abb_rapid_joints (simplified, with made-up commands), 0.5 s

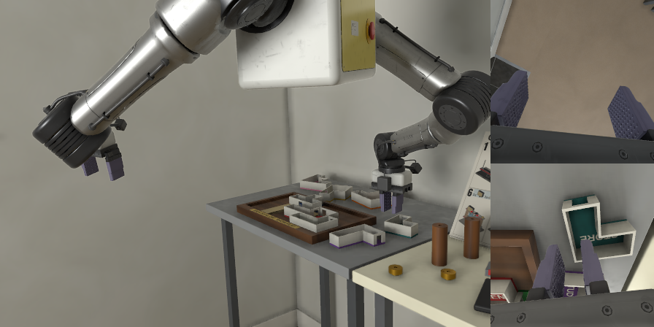R joints -58 -13 45 120 -147 71 62, -76 -410 65, 1 0 -100, -93 36 -1, 22. L joints 54 11 -61 77 56 -91 134, 561 1 233, 0 -16 -99, -98 18 -3, 94. Torso joints 687. Base. Camera -282 861 462, 45 -87 -20, -89 -44 -6
T_ROB_R: MoveAbsJ [-57.6,-12.8,45.5,120.2,-146.6,70.9,62.0], v10, fine, tool0;
T_ROB_R: g_MoveTo 22.4;
T_ROB_L: MoveAbsJ [53.7,10.6,-61.5,76.5,55.8,-90.9,133.6], v10, fine, tool0;
T_ROB_L: g_MoveTo 94.0;
Set_torso [686.6];
Set_base [0.0,0.0,0.0];

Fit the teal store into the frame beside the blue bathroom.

T_ROB_R: MoveAbsJ [-56.7,-12.8,45.1,119.0,-147.8,70.4,62.1], v10, fine, tool0;
Set_base [0.0,-0.2,0.0];
